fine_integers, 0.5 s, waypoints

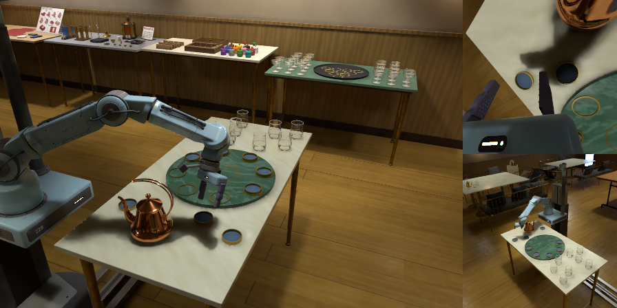R 667 196 141, -7 -43 -90, -89 43 -14, 72. Base. Camera 1135 -688 827, -34 82 -47, 92 38 0
66740,19596,14091,14606,-23933,4945,7200,0,0,0

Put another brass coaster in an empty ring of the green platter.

73756,20396,11628,19118,-25057,-34,7200,1,-2,0
